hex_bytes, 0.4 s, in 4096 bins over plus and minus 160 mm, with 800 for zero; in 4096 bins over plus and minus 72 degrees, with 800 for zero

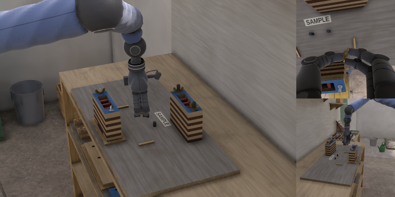R -53 893 1575, 3 100 2, 15 2 -99, 3, tips 0 -16 158, 15 14 161, -15 7 158. Base. Camera 1025, -1 47 88, 100 3 0

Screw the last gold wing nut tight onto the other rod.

5857C366E82E7F13FAFFF800800800800800800800800800800800800
